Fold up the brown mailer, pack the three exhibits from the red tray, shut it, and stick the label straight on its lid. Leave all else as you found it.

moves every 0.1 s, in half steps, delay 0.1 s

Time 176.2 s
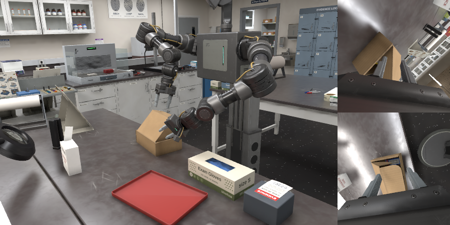C516 R485600618474596495583525549070e466497653 L488616554437551559440420505038e583546496

R525526557508502500500 L553490532495496539500
R523526558508502498500 L553490532497496538500
R524526560508500498500 L553490532497494538500
R525526562508500498500 L552490535495494539500
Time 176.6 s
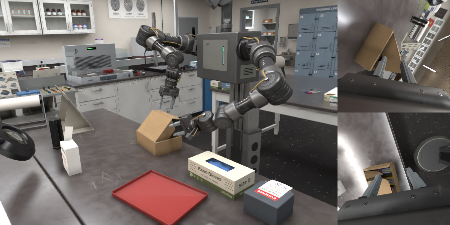C516 R490605630474597501584522549070e465501651 L499614561424534555463407506038e597554496

R524524553508502500500 L551490537495496539500e539546518
R517516535 L546490543495496541500e525550522
L540490549495496541500
L528492559495496539500
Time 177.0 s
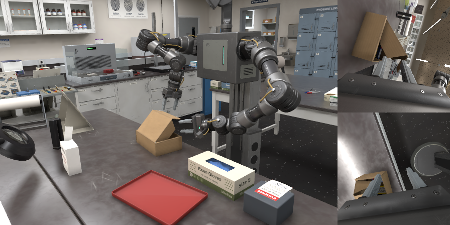C516 R495610641475597506585519549070e466506649 L509611568415514551489401510038e606563499

R498500501 L513490565495496539500
L500490571495496539500
L493492567496496535500
L494496543498498521500
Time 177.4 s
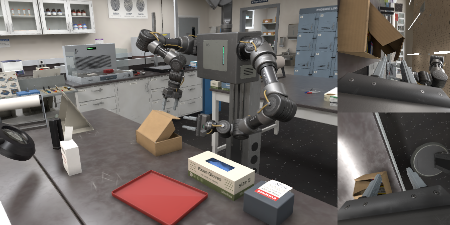C516 R495610641475597506585519549070e466506649 L513609580413492549516402514038e605577508

L497498518
hold
hold
hold
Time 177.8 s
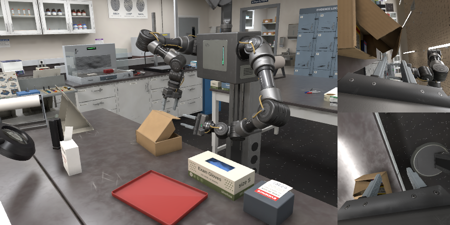C516 R495610641475597506585519549070e466506649 L512609586414485548525404515038e603583512

L500500500
hold
R498502501
hold
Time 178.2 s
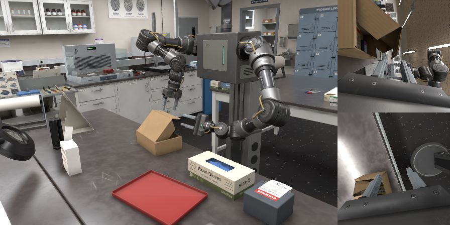C516 R495610641475597506585519549070e466506649 L512609586414485548525404515038e603582512

hold
hold
L470488503
L441478505
